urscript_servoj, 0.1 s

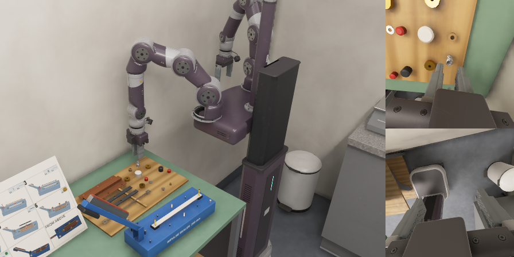R joints 20 3 20 129 0 28 -20, 304 -279 252, 0 0 -100, 0 -100 0, 94. L joints 37 41 21 117 47 1 2, 299 367 76, 0 -1 -100, 100 -6 0, 24. Torso joints 786. Base. Camera -810 1409 1127, 52 -68 -51, -77 -63 5
servoj([0.3566, 0.0602, 0.3479, 2.2546, 0.0006, 0.4803, -0.3573]) # right
rq_move(0) # right
servoj([0.6487, 0.7233, 0.3739, 2.0414, 0.8201, 0.0092, 0.0394]) # left
rq_move(189) # left
set_torso([0.786])
set_base([0.000, 0.000, 0.0000])

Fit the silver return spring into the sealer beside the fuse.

servoj([0.6505, 0.7320, 0.3588, 2.0477, 0.8183, 0.0092, 0.0392]) # left
set_base([0.000, 0.000, -0.0002])
